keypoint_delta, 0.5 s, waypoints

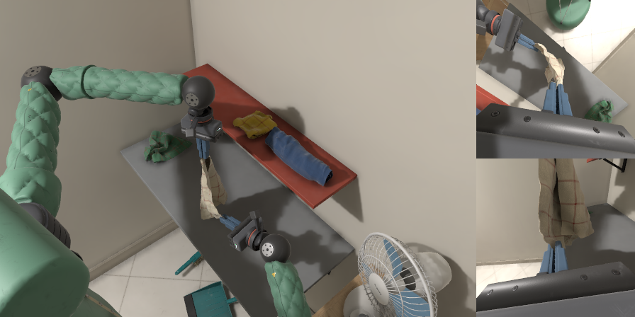R -42 981 670, -71 24 66, 68 1 73, 2. L -102 788 774, 1 99 -12, -89 6 44, 2. Base. Camera 1164, 0 72 69, 100 0 0

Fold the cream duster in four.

R496453486520548496515548489 L479516521507496465510494474 B500500500
